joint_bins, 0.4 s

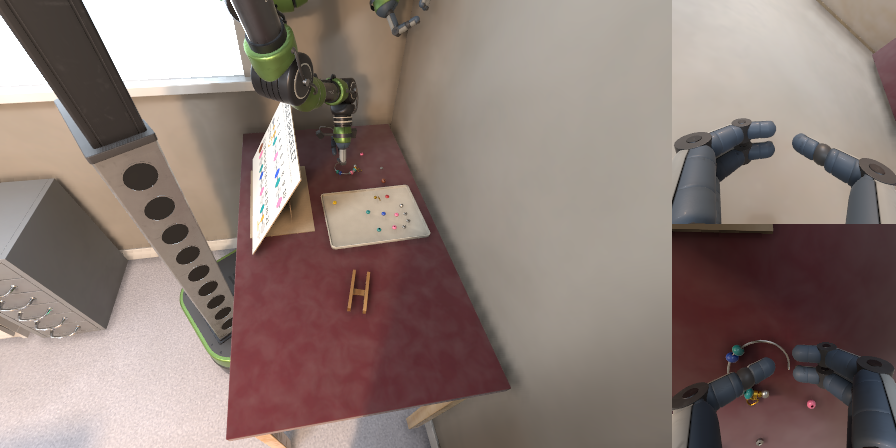R joints -23 15 52 -15 -92 -35, 464 -68 29, 6 19 -98, 49 85 20, 16, tips 0 -17 129, 12 16 130, -12 16 130. L joints -20 34 76 48 -100 -38, 614 -195 477, 10 -99 -12, -44 7 -90, 16, tips 0 17 129, 12 -16 130, -12 -16 130. Torso joints 819. Base. Camera -137 -724 732, 43 47 -77, 76 -65 2

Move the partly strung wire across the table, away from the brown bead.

110 135 113 83 142 92 33 128 128 128 128 128 128 128 128 128 128 128 128 128 128 128 32 128 128 128 128 128 128 128 128 128 128 128 128 128
